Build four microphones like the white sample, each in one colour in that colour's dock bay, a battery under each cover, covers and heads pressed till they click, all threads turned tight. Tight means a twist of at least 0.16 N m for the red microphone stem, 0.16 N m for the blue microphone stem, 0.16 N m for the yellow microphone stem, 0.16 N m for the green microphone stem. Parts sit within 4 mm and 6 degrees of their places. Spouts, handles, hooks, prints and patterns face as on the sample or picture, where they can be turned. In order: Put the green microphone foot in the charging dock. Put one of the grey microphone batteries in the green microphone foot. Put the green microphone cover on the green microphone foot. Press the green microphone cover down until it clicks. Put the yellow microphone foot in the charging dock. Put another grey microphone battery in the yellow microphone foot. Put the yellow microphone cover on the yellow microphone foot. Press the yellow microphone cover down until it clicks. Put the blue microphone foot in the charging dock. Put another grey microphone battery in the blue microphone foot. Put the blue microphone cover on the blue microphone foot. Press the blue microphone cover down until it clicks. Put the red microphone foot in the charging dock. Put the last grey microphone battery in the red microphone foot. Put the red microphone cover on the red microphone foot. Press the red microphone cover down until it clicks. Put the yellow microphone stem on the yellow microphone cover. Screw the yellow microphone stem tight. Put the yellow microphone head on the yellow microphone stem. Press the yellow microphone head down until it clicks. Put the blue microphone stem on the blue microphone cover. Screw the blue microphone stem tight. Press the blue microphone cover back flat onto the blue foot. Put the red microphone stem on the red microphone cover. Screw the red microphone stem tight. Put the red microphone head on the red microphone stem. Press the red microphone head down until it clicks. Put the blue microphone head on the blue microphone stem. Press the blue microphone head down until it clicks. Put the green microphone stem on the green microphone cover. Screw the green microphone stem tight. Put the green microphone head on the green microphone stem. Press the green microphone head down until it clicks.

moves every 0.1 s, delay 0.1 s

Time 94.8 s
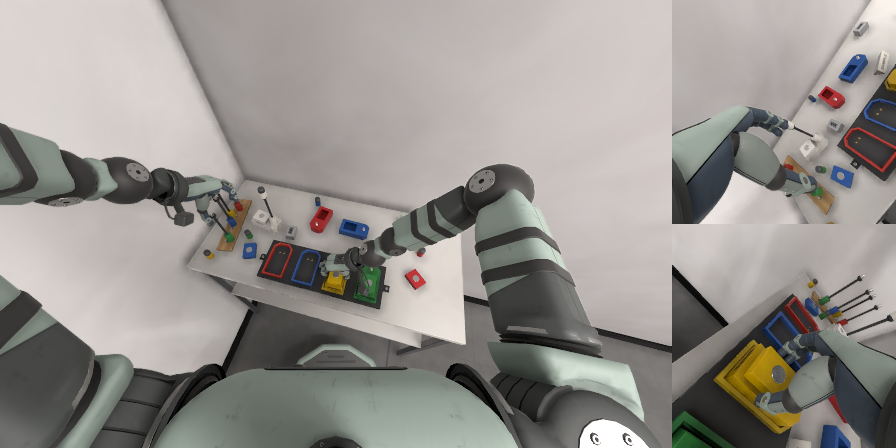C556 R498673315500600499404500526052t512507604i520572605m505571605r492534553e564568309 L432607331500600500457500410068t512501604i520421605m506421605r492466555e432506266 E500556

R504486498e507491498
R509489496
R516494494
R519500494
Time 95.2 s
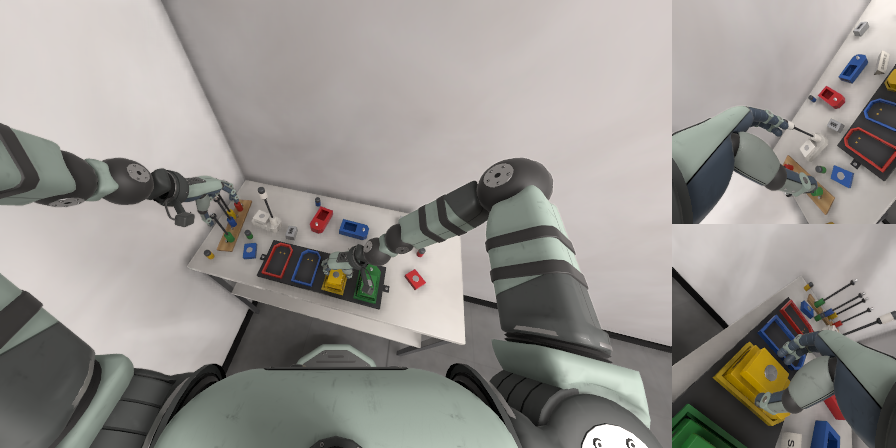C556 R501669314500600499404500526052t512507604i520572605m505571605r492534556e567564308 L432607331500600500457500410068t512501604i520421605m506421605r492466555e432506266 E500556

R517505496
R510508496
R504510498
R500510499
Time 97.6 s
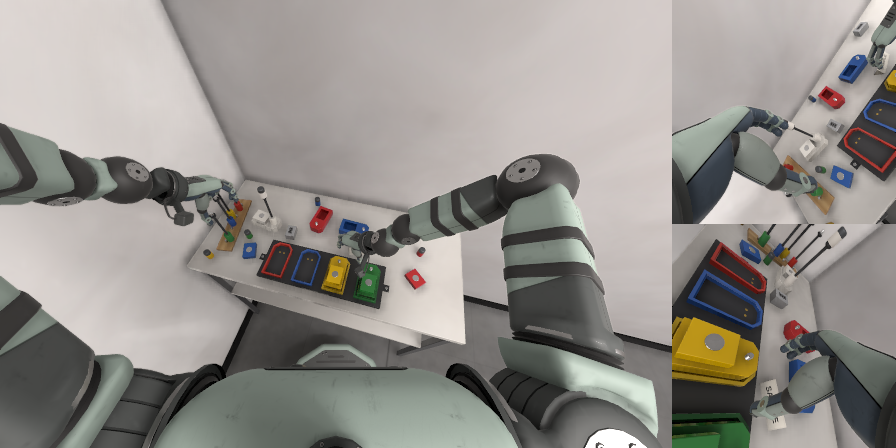C556 R510665333499600498436501577071t512498604i520581605m505582605r492534556e572561306 L432606331500600500457500410068t512501604i520421605m506421605r492466555e432506266 E500556

R508504546500540500500e475513507
R509506546500539500500e472521508
R509507545501539499500e468526507
R509510542501538499500
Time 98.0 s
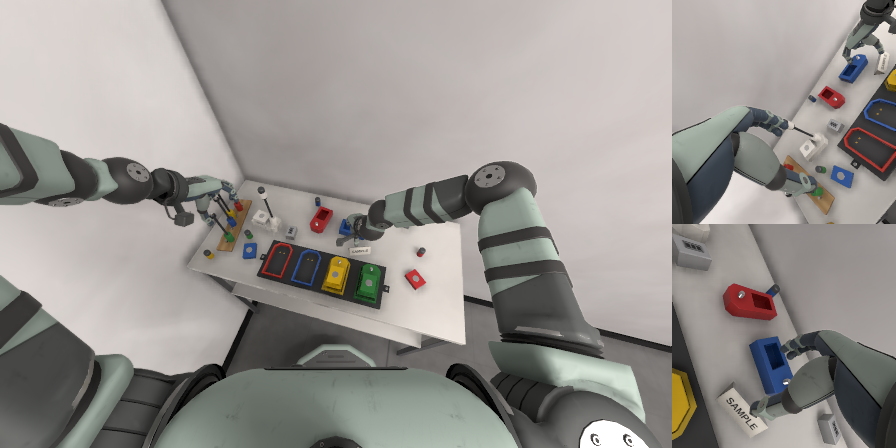C556 R514667353499600498487502599071t512498604i520581605m505581605r492534556e563566309 L432607331500600500457500410068t512501604i520421605m506421605r492466555e432506266 E500556

R507513533500532500500
R505514522500524500500
R503509510500514500500
hold
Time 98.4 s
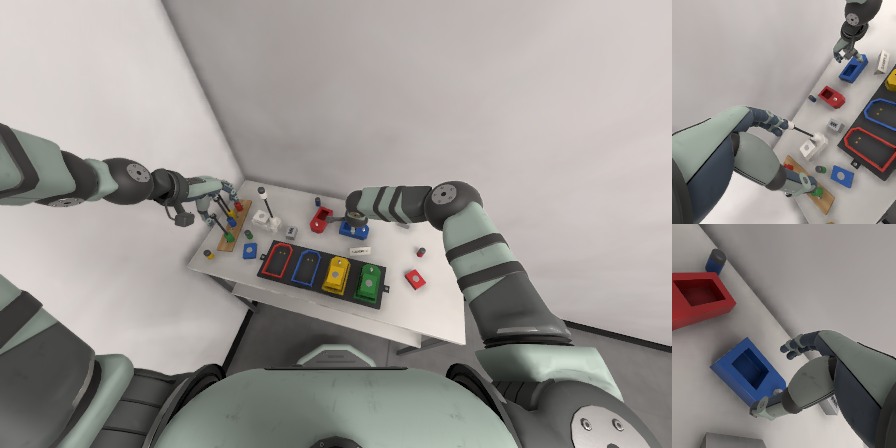C557 R516673365499600498528502596071t512498604i520581605m505581605r492534556e551578309 L432607330500600500457500410068t512501604i520421605m506421605r492466555e432506266 E500556

hold
hold
hold
hold
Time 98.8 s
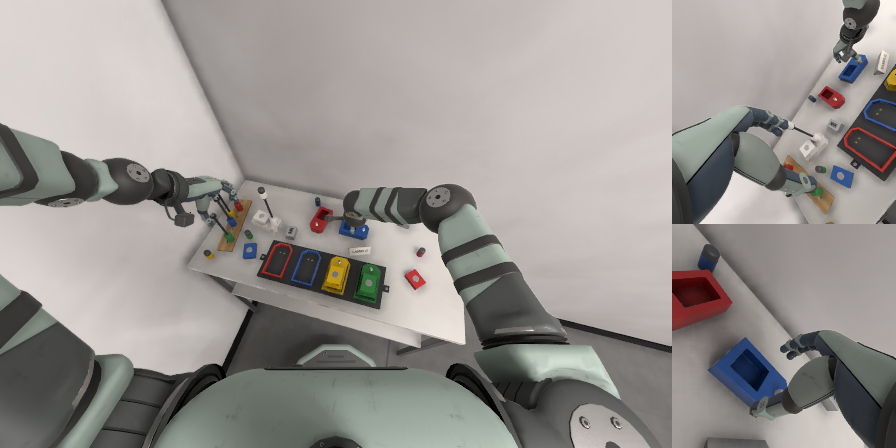C556 R516673366499600499530502595071t512498604i520581605m505581605r492534556e548579309 L432607330500600500457500410068t512501604i520421605m506421605r492466555e432506266 E500556

R501509500501500500500
R501519500
R501524499501499499500
R501522499
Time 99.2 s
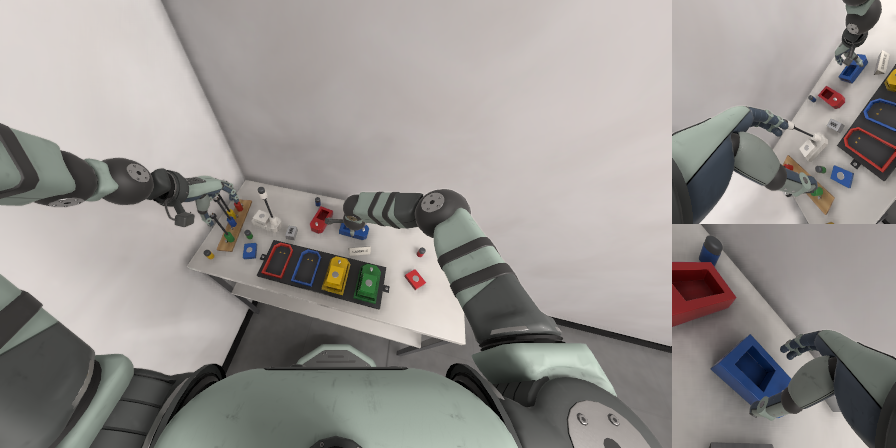C556 R516678366499600499530501595071t512498604i520581605m505581605r492534556e547582309 L432607330500600500457500410068t512501604i520421605m506421605r492466555e432506266 E500556

R501514499
hold
hold
hold
Rt500504500i500497500m500496500
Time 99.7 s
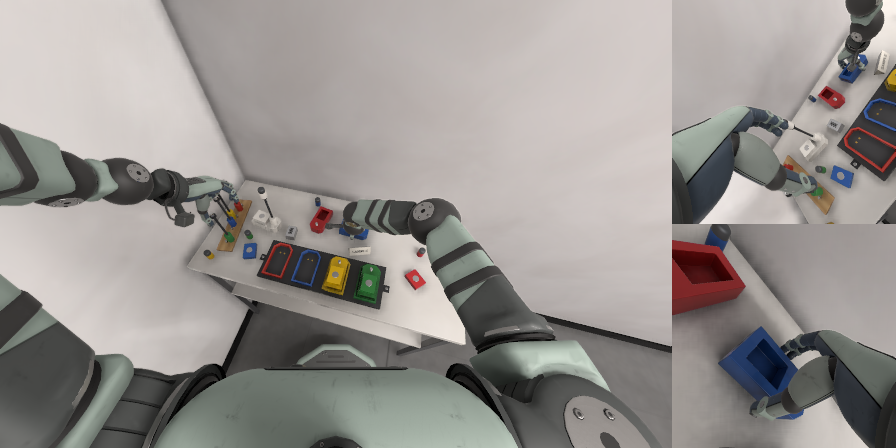C556 R516683366500600500529500596071t512498604i520581605m505581605r492534556e545587308 L432607330500600500457500410068t512501604i520421605m506421605r492466555e432506266 E500556

Rt500505500i500495500m500495500
Rt500505500i500495500m500495500
Rt500505500i500495500m500495500
Rt500505500i500495500m500495500
Rt500505500i500495500m500495500
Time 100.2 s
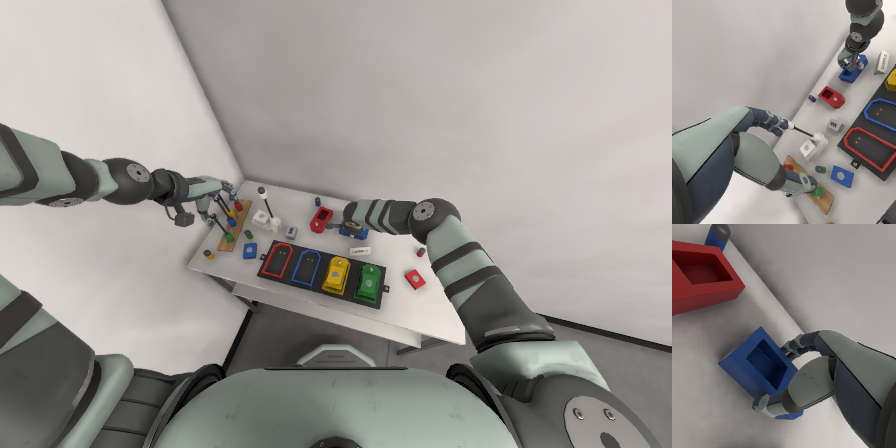C556 R516683366500600500529500596060t513503604i520576605m505576605r492534556e545587308 L432607330500600500457500410068t512501604i520421605m506421605r492466555e432506266 E500556

Rt500499500i500495500m500495500
Rt500501500i500499500m501500500
Rt501513500i500495500m500495500r500500499
Rt502526497i499490500m500491499r500500497
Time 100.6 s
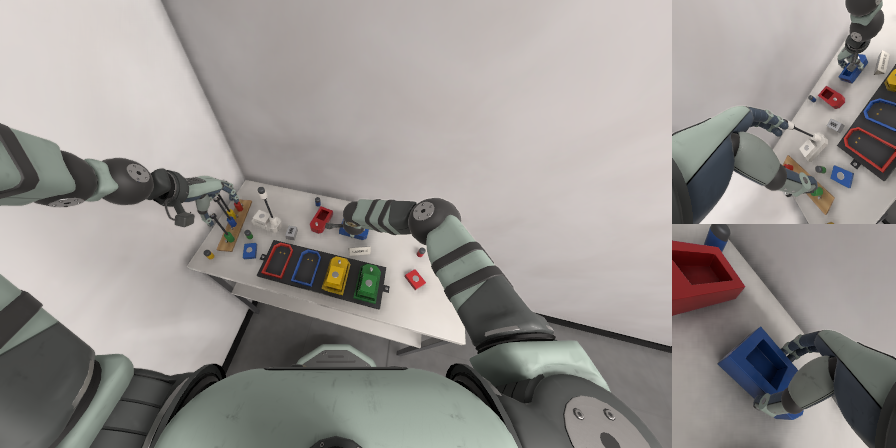C556 R516683366500600500529500596055t513504604i520572605m505572605r492534556e545587308 L432607330500600500457500410068t512501604i520421605m506421605r492466555e432506266 E500556

Rt502534494i499485499m500485497
Ri499484498m500484496
R500494498500499501500t502532493i499482498m500483496r500500498
R498485497500496501500r500500498
